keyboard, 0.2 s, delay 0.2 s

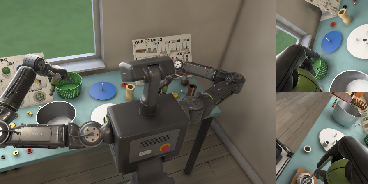R 173 939 971, -1 97 -23, -93 -9 -35, 0, tips 15 39 125, 16 55 126, 7 45 64, -10 42 58, -22 41 53. L -318 781 872, -8 100 4, -52 0 -85, 72, tips 15 12 123, 16 -105 124, 6 -44 74, -10 -40 66, -21 -39 60. Base. Camera 1079, 4 67 74, 100 -6 0

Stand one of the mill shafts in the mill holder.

R> f2 s1 L> x1
